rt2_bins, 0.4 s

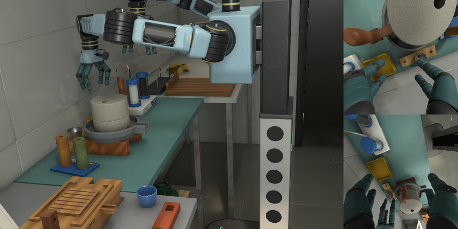R 428 -35 1107, 3 8 -100, -95 31 0, 110, tips 19 -63 131, 19 63 131, -19 63 131, -19 -63 131. L 546 140 1016, 1 1 -100, 37 93 1, 64, tips 19 40 131, 19 -40 131, -19 -40 131, -19 40 131. Base. Camera -179 1368 1367, 31 -89 -33, -95 -31 -7

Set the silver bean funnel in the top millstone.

0 128 128 128 128 128 128 4 128 128 128 128 128 128 128 128 128 128 128 128 164 171 70 126 131 123 109 128 128 128 128 128 128 128 128 128 128 128 128 128 128 128
